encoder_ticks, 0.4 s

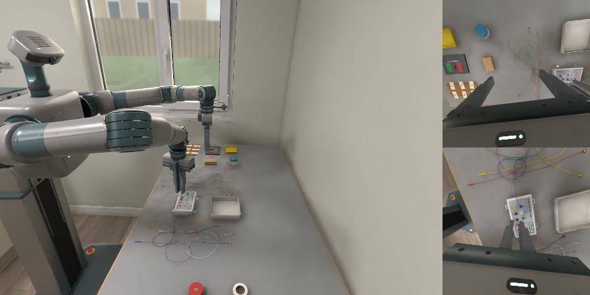R joints 105 18 -116 107 -82 66 18, 549 -44 82, 0 -1 -100, 91 -42 0, 15. L joints 91 35 -81 89 -89 100 -126, 665 206 198, 0 0 -100, 0 -100 0, 128. Torso joints 690. Camera 671 -875 676, 6 90 -42, 100 -5 2
3238,2257,727,3261,1114,2801,2258,15,3087,2441,1132,3059,1032,3188,620,128,690

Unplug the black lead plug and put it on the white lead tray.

3203,2253,712,3251,1077,2778,2267,15,3087,2441,1132,3060,1032,3188,620,128,690
